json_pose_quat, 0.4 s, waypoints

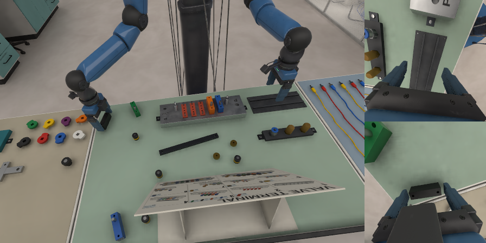R 347 -529 28, 0 0 -100, 95 -30 0, 92. L 420 216 87, 0 0 -100, -100 9 0, 88. Base. Camera 913 -233 659, -60 5 -80, 19 98 -7
{"right": {"position": [0.347, -0.529, 0.028], "rotation": [0.000, -0.807, -0.591, 0.000], "gripper": 0.092}, "left": {"position": [0.420, 0.216, 0.087], "rotation": [0.001, -0.676, 0.737, 0.000], "gripper": 0.088}, "base": [0.000, 0.000, 0.000]}

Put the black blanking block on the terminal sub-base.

{"right": {"position": [0.347, -0.528, 0.027], "rotation": [-0.001, -0.806, -0.592, -0.001], "gripper": 0.064}, "left": {"rotation": [0.001, -0.676, 0.737, -0.001]}}
